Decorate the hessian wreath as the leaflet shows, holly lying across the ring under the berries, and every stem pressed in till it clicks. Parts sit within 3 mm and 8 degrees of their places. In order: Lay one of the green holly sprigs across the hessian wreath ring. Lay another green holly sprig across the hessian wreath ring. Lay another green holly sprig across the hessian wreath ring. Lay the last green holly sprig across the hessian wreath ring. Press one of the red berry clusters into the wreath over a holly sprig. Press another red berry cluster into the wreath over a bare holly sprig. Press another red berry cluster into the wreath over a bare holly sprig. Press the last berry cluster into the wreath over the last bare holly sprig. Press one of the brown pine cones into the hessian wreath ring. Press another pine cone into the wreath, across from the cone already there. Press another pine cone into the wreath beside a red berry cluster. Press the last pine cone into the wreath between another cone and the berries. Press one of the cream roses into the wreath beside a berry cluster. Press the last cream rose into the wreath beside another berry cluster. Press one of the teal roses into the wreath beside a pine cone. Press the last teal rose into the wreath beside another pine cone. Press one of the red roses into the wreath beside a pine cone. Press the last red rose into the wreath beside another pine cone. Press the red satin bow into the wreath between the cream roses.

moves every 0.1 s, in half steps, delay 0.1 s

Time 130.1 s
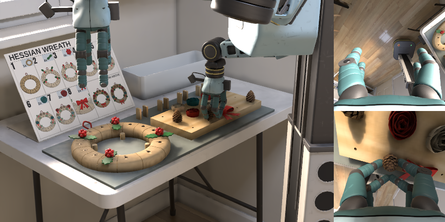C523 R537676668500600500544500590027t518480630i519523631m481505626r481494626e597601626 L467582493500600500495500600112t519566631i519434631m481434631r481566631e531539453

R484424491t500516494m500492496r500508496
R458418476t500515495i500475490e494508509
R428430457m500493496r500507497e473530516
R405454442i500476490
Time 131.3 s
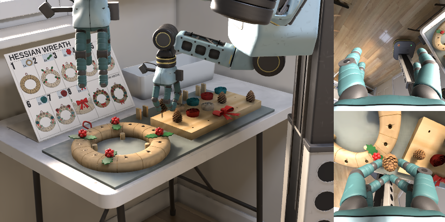C523 R497661643501600501544499590027t518480630i519523631m481506626r481494626e573617628 L467582493500600500495500600112t519566631i519434631m481434631r481566631e531539453

R381498428
R381496428
R383496428
R383496426
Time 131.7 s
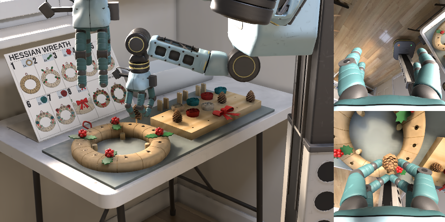C523 R475661630501600501544498590027t518480630i519523631m481506626r481494626e549621623 L467582493500600500495500600112t519566631i519434631m481434631r481566631e531539453

R383498426e386486480
R381498426e385480497
R388500431500500502500e390474500
R400504441e401468496
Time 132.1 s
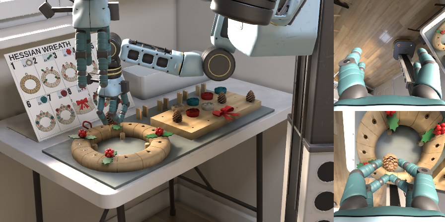C523 R458660619502600501544498590027t518480630i519523631m481506626r481494626e535619621 L467582493500600500495500600112t519566631i519434631m481434631r481566631e531539452

R419506453
R440506463
R463506477
R483504487
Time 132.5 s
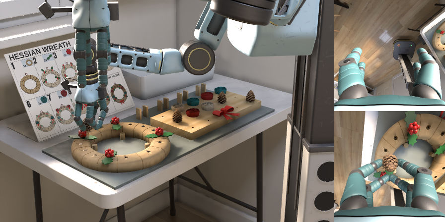C523 R444661611502600502544497590027t518480630i519523631m481506626r481494626e519613619 L467582493500600500495500600112t519566631i519434631m481434631r481566631e531539452

R495502497
hold
hold
R502512502
R502524502
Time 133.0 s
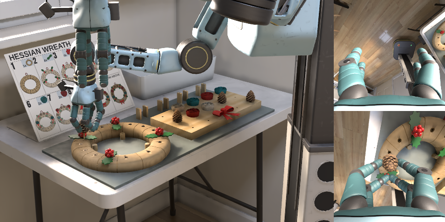C523 R443662610501600502544498590027t518480630i519523631m481506626r481494626e519613619 L467582493500600500495500600112t519566631i519434631m481434631r481566631e531539452

R500534502
R500538502
R500536502
R502534502
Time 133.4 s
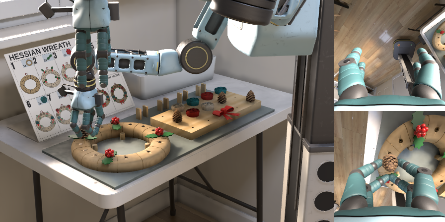C523 R443666610501600502544498590027t518480630i519523631m481506626r481494626e519613619 L467582493500600500495500600112t519566631i519434631m481434631r481566631e531539452

R502530502
R502528502t500517494i500472488m500490495r500510495
R502528502t500527487i500459475m500477484r500523484
R502530502t500531483i500454468m500472478r500528478
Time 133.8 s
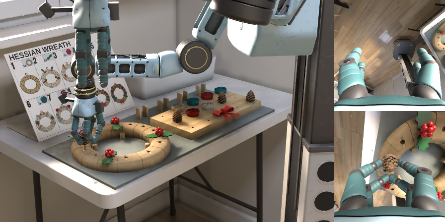C523 R443672610501600501544498590027t518480630i519523631m481505626r481494626e519613620 L467582493500600500495500600112t519566631i519434631m481434631r481566631e531539452

R502530502t500533483i500452467m500470477r500530477
R502528502m500471477
R502526502r500529478
R502524502
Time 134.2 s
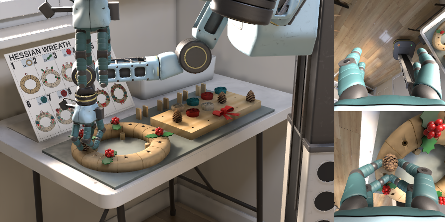C523 R443676610501600502544498590025t518481630i519523631m481504626r481495625e518613620 L467582493500600500495500600112t519566631i519434631m481434631r481566631e531539452

R502526502
Rt501533482i500452468
hold
hold
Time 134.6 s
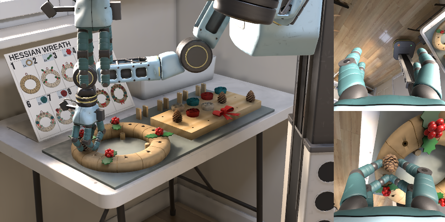C523 R443677610499600502544498590025t518482630i519523631m481504626r481495626e518612620 L468581493500600500495500600112t519566631i519434631m481434631r481566631e531539453

hold
hold
R503510504
R503500504t500524489i500460479m500477484r500523484
R503496504t500509497i500485496m500492496r500508496
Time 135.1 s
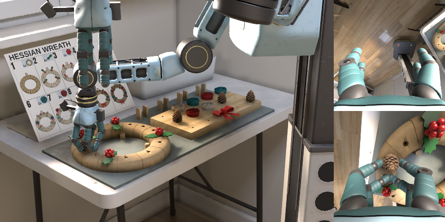C523 R443677610499600502544498590026t519482629i519524631m481504626r481495626e518613620 L468582493500600500495500600112t519566631i519434631m481434631r481566631e531539453

R503496504t500499500i500501500m500501500r500499500
R503494504t500497500i500503500m500503500r500497500
R503490504t500496500i500504500m500504500r500496500
R503480504500496500500
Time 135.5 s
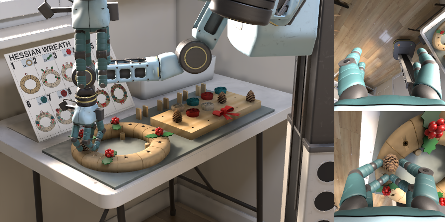C523 R443677610501600502544498590031t519479629i519527631m481507626r481492626e519613620 L467582493500600500495500600112t519566631i519434631m481434631r481566631e531539453

R505466503500494500500i500501500
R510446508500490500500i500497500
R520430516498488498500t500497501i500499500m500513503r500488503
R543432540498486498500t500496501m500515504r500485504
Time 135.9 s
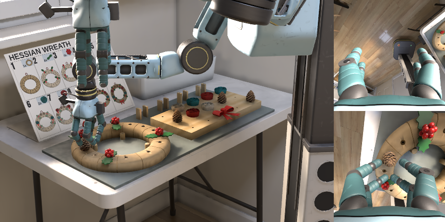C523 R444669611500600501540499592034t519477630i519527631m481511627r481488627e520614620 L467582493500600500495500600112t519566631i519434631m481434631r481566631e531539452

R570444563500486498500t500496501i500501500m500515504r500486504e558530535
R590466584500486500500m500510503r500490503
R603482593500484498500t500498501m500506501
R607494597500484498500
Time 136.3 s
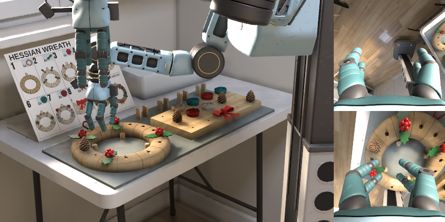C523 R456662622499600501532499595039t519473631i519528631m481526631r481474631e532619626 L467582493500600500495500600112t519566631i519434631m481434631r481566631e531539452

R608500599500484498500m500502500r500498500
R608502599502486498500
R608502601502486498500
R608500599500486498500
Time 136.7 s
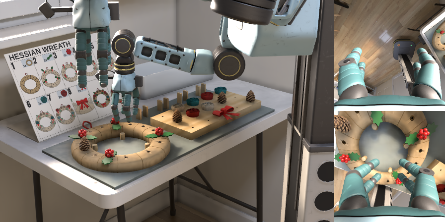C523 R471662635500600500525500597040t519472631i519528631m481527631r481472631e544621632 L467582493500600500495500600112t519566631i519434631m481434631r481566631e531539452

R608500599500484498500e599488553
R608500601500484498500
R608500601502484498500
R608500599500486498500
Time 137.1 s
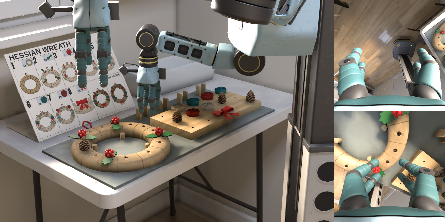C523 R488662651500600500517500599040t519472631i519528631m481528631r481472631e560620640 L467582493500600500495500600112t519566631i519434631m481434631r481566631e531539452

R608500599500486500500
R607502597500486500500
R607502597502484500500
R605500597502484498500
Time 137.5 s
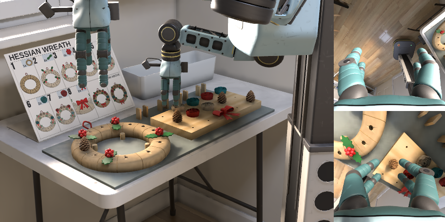C523 R504662667499600500509500600040t519472631i519528631m481528631r481472631e576615645 L467582493500600500495500600112t519566631i519434631m481434631r481566631e531539453

R606500599502486498500
R606500599500486498500
R608500599500486500500
R607500597500486500500
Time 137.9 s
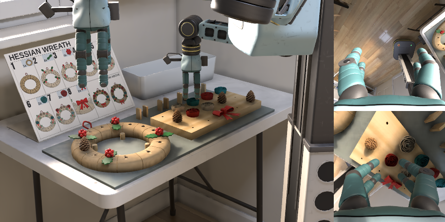C523 R521662682500600499500501600040t519472631i519528631m481528631r481472631e588607648 L467582493500600500495500600112t519566631i519434631m481434631r481566631e531539453

R607500597502486500500
R607500597502486500500
R605502595502484500500e526474505
R595512587502484500500e515484505
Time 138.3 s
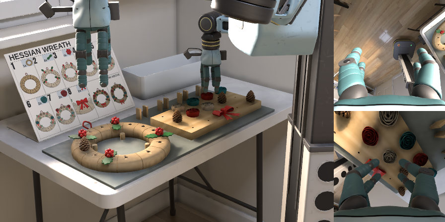C523 R538662698500600499492501600040t519472631i519528631m481528631r481472631e596600650 L467582493500600500495500600112t519566631i519434631m481434631r481566631e531539453

R582522573502486500500e507492507
R562528555502488500500
R542526536500490500500
R524518520
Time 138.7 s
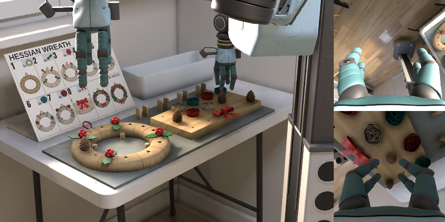C523 R551666710500600499484501599040t519472631i519528631m481528631r481472631e598598651 L467581493500600500495500600112t519566631i519434631m481434631r481566631e531539453

hold
R505502503
R500500502502500500500
R500500500
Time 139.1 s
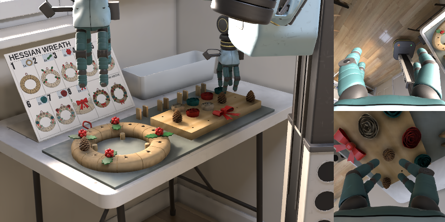C523 R553667711500600499482501598040t519472631i519528631m481528631r481472631e598598652 L467582493500600500495500600112t519566631i519434631m481434631r481566631e531539453

R500500500
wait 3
R500500498
hold
hold
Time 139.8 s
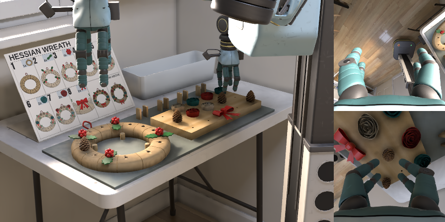C523 R552667711500600500482500598040t519472631i519528631m481528631r481472631e598598652 L467582493500600500495500600112t519566631i519434631m481434631r481566631e531539453

hold
hold
R502512500
R502524498
R502536498
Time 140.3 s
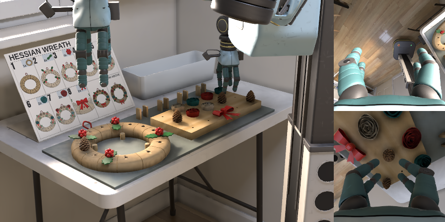C523 R552668711500600500482500598040t519472631i519528631m481528631r481472631e598598652 L467582493500600500495500600112t519566631i519434631m481434631r481566631e531539453

R502542498
R502542498
R502540498
R500532498
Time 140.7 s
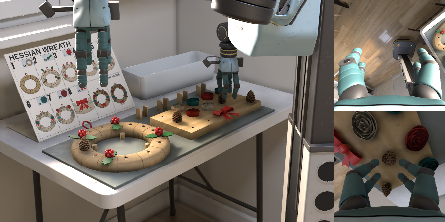C523 R552674711500600500482500598040t519472631i519528631m481528631r481472631e596599651 L467582493500600500495500600112t519566631i519434631m481434631r481566631e531539453

R502522500t500505500i500495500m500495500r500506500
R502512502r500510500
R500508500t500505500i500495500r500505500
R500504500t500506500i500495500m500496500r500505500
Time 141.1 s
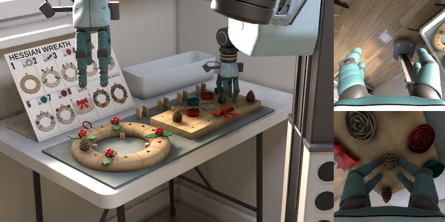C523 R552678711500600500482500598032t519476631i519524631m481524631r481478631e595601651 L467582493500600500495500600112t519566631i519434631m481434631r481566631e531539453

Rt500501500i500499500m500496500r500503500
Rm500496500
Rt500508497i500488496m500491497r500509497
Rt500520492i500471488m500475489r500525488
